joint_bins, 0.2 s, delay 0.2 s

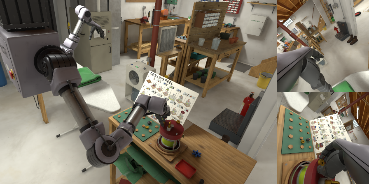R joints -7 53 119 51 -57 -27, 475 -420 159, 25 -22 -94, 73 69 3, 20, tips 15 29 124, 22 64 125, 5 64 125, -11 40 62, -27 38 56. L joints 53 27 97 28 -112 3, 592 424 415, 0 0 -100, -100 0 0, 96, tips 15 12 123, 26 -105 124, 5 -106 125, -16 -106 122, -40 -102 103. Torso joints 804. Base. Camera -188 -869 805, 61 61 -51, 73 -68 7

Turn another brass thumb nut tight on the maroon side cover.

118 118 143 72 135 193 2 129 136 125 127 124 127 128 124 126 128 128 127 128 128 126 128 128 128 128 128 128 255 128 128 128 128 128 128 128 128 128 128 128 128 128 128 128 128 128 128 128
